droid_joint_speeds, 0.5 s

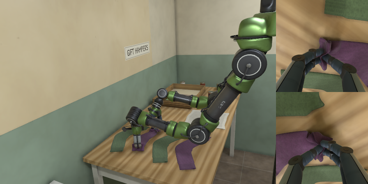R joints -11 25 78 31 -77 129, 641 -57 816, 0 1 -100, -46 -89 0, 0, tips 0 -7 145, 12 5 146, -12 6 146. L joints 3 25 79 36 -86 117, 647 189 816, 0 0 -100, 45 -89 0, 0, tips 0 9 145, 12 -4 146, -12 -5 147. Torso joints 582. Base. Camera 38 1169 1500, 49 -82 -29, -87 -48 -8

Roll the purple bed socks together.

[0.00, 0.09, 0.20, -0.02, -0.25, 0.15, 1.00, 0.000, 0.000, 0.000, 0.000, 0.000, 0.000, 0.000, 0.000, 0.000, 0.00, 0.09, 0.21, 0.00, -0.24, 0.18, 1.00, 0.000, 0.000, 0.000, 0.000, 0.000, 0.000, 0.000, 0.000, 0.000, 0.000, 0.000, 0.000, 0.000]
